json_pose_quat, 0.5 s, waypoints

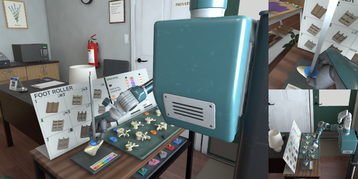R 497 -23 95, -1 44 -90, 100 2 0, 16, tips 15 25 124, 15 67 125, 7 45 62, -10 43 56, -22 42 51. Base. Camera -109 437 522, 62 -74 -27, -77 -64 -1
{"arm": {"position": [0.497, -0.023, 0.095], "rotation": [0.162, -0.683, -0.694, -0.159], "gripper": 0.016, "thumb": [0.015, 0.025, 0.124], "index": [0.015, 0.067, 0.125], "middle": [0.007, 0.045, 0.062], "ring": [-0.010, 0.043, 0.056], "little": [-0.022, 0.042, 0.051]}, "base": [0.000, 0.000, 0.000]}

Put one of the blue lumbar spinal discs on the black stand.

{"arm": {"position": [0.498, -0.026, 0.096], "rotation": [0.162, -0.683, -0.694, -0.160], "gripper": 0.019, "thumb": [0.015, 0.022, 0.124], "index": [0.015, 0.068, 0.125], "middle": [0.007, 0.045, 0.063], "ring": [-0.010, 0.042, 0.056]}}
